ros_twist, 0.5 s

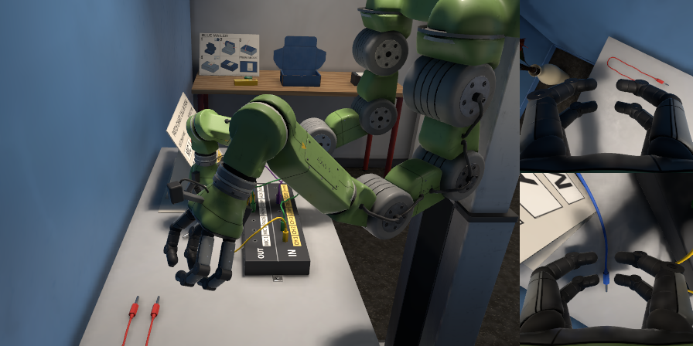R 530 -155 52, -1 -1 -100, -80 60 0, 21, tips 19 -18 130, 18 19 130, -18 18 131, -18 -18 130. L 527 401 260, 45 20 -87, 41 -91 0, 23, tips 18 20 130, 18 -20 130, -18 -20 131, -18 20 131. Base. Camera 452 921 678, -6 -90 -43, -100 5 3

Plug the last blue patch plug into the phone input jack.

right_twist: {linear: {x: 0.000, y: 0.002, z: -0.009}, angular: {x: 0.01, y: -0.01, z: -0.01}}
right_gripper: {position: 0.020}
right_thumb: {thumb_x: 0.000, thumb_y: 0.003, thumb_z: 0.000}
right_index: {index_x: 0.000, index_y: -0.004, index_z: -0.001}
right_middle: {middle_x: 0.000, middle_y: -0.003, middle_z: 0.000}
right_ring: {ring_x: 0.000, ring_y: 0.002, ring_z: 0.000}
left_twist: {linear: {x: 0.001, y: 0.000, z: 0.000}, angular: {x: 0.00, y: 0.00, z: 0.00}}
left_gripper: {position: 0.024}
left_thumb: {thumb_x: 0.000, thumb_y: 0.000, thumb_z: 0.000}
left_index: {index_x: 0.000, index_y: 0.000, index_z: 0.000}
left_middle: {middle_x: 0.000, middle_y: 0.000, middle_z: 0.000}
left_ring: {ring_x: 0.000, ring_y: 0.000, ring_z: 0.000}
cmd_vel: {linear: {x: 0.000, y: 0.000}, angular: {z: 0.000}}
